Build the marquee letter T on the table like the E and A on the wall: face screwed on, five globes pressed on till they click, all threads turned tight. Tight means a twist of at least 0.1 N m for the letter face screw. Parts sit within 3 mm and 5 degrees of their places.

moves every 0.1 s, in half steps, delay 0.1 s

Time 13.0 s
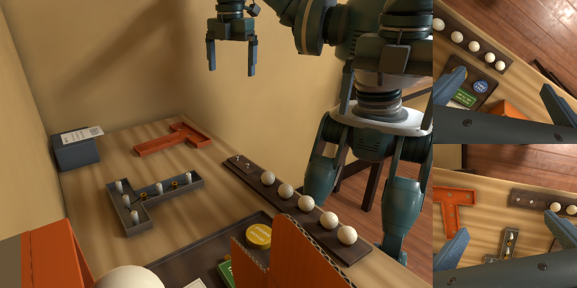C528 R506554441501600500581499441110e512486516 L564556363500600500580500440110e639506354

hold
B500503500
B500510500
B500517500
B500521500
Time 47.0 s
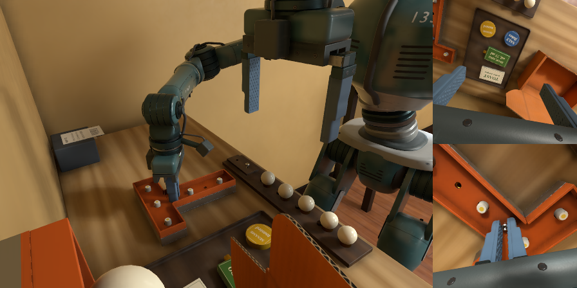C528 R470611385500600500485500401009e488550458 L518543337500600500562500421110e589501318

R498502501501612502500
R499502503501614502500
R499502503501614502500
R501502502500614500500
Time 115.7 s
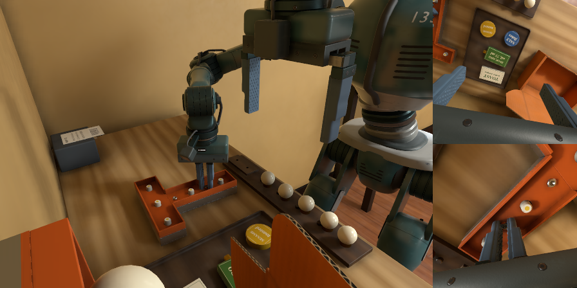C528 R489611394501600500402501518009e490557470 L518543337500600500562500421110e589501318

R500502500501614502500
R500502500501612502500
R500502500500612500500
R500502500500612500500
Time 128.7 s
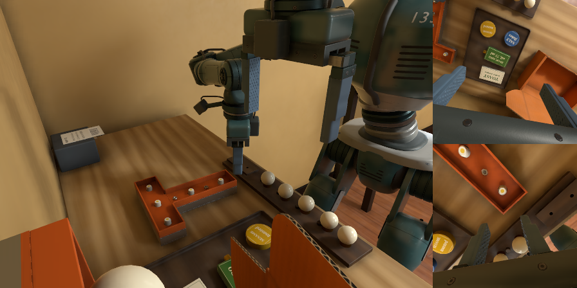C528 R510598397499600500506500600046e489556469 L518543337500600500562500421110e589501318

R583500511e498492475
R559508507e499494479
R533514503e498496489
R513512501e500498496
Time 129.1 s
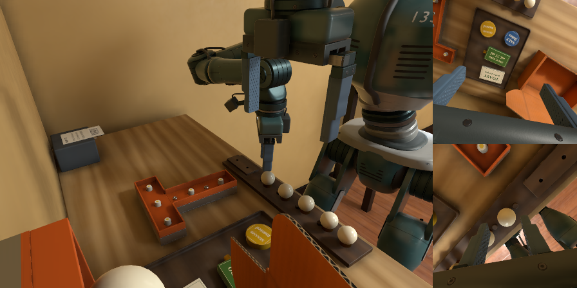C528 R526599399500600500506500600046e489554464 L518543337500600500562500421110e589501318

hold
hold
hold
R500512500
R500526500
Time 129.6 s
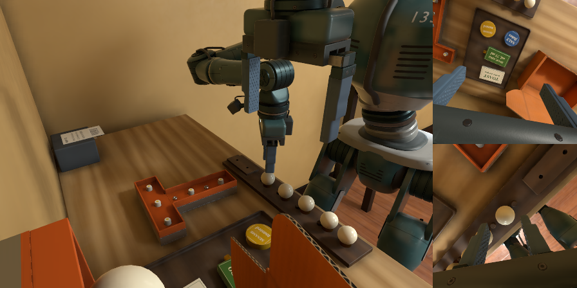C528 R527600399500600500506500600046e488554463 L517543337500600500562500421110e589501318

R500538500
R500540500
R500536500
R500528500
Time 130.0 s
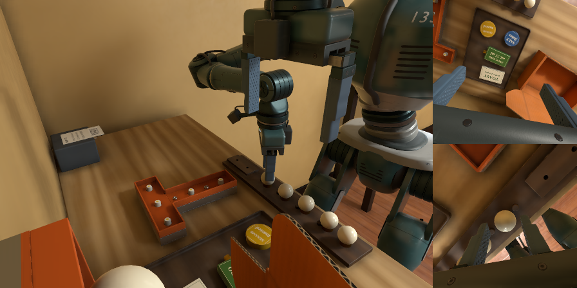C528 R527607399500600500506500600046e489557464 L517543337500600500562500421110e589501318

R500516500
hold
hold
R500500500500500500460
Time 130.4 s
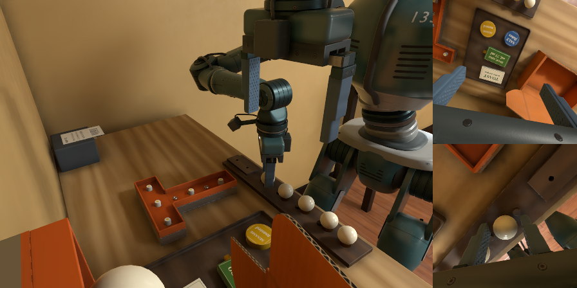C528 R527610399500600500506500600046e490559465 L517543337500600500562500421110e589501318

R500500500500500500460
R500500500500500500460
hold
R500496500
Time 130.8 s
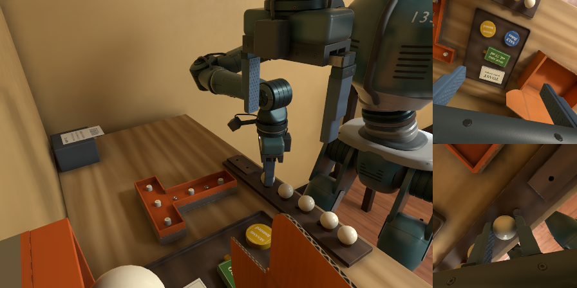C528 R527610399500600500506500600031e490559465 L517543337500600500562500421110e589501318

R500480500
R492464498
R460456497
R426456496
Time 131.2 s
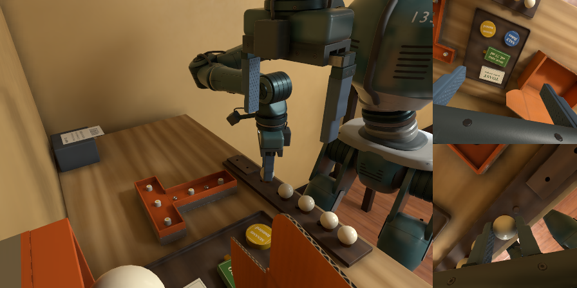C528 R525605399500600500506500600031e489557465 L518543337500600500562500421110e589501318

R401466495499500498500
R391478494
R386484493
R385486491
